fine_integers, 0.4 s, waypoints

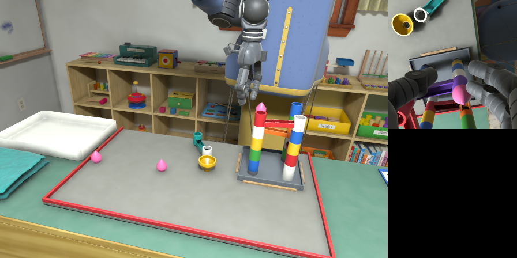R 492 10 240, -1 0 -100, -100 6 1, 40, tips 0 -32 176, 15 31 178, -15 31 178. Base. Camera 1354 229 548, -81 -38 -44, -44 90 3
49243,1022,23971,21553,-22828,-96,4003,0,-3182,17644,1517,3060,17798,-1517,3082,17813,0,0,0

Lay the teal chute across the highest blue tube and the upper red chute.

52266,-7514,18971,15791,-27178,-46,4029,0,-3175,17698,1517,3085,17793,-1517,3116,17817,-6,58,4
